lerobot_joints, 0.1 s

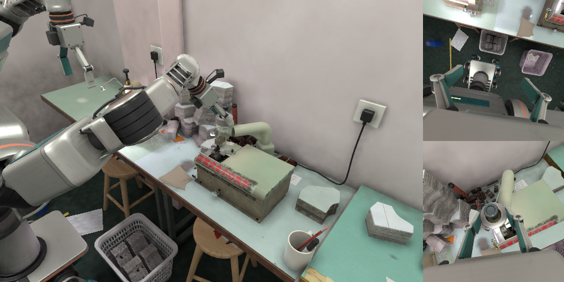R joints -31 138 50 88 -110 73 38, 776 -389 274, 57 -15 -81, -26 -97 0, 64. L joints 156 -4 -87 70 -90 131 -146, 411 -80 443, 0 0 -100, 0 -100 0, 144. Torso joints 165. Camera 65 -974 796, 61 55 -57, 67 -74 0
{"right_j1.pos": -30.7, "right_j2.pos": 138.2, "right_j3.pos": 50.1, "right_j4.pos": 88.4, "right_j5.pos": -109.5, "right_j6.pos": 72.5, "right_j7.pos": 37.8, "right_grip.pos": 44, "left_j1.pos": 155.9, "left_j2.pos": -3.7, "left_j3.pos": -87.2, "left_j4.pos": 70.1, "left_j5.pos": -89.8, "left_j6.pos": 130.9, "left_j7.pos": -146.1, "left_grip.pos": 100, "t1.pos": 164.8}

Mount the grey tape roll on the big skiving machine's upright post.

{"right_j1.pos": -30.8, "right_j2.pos": 138.1, "right_j3.pos": 50.1, "right_j4.pos": 88.3, "right_j5.pos": -109.5, "right_j6.pos": 72.4, "right_j7.pos": 37.8, "right_grip.pos": 58, "left_j1.pos": 156.0, "left_j2.pos": -3.7, "left_j3.pos": -87.2, "left_j4.pos": 70.0, "left_j5.pos": -89.8, "left_j6.pos": 131.0, "left_j7.pos": -146.2, "left_grip.pos": 100, "t1.pos": 164.6}
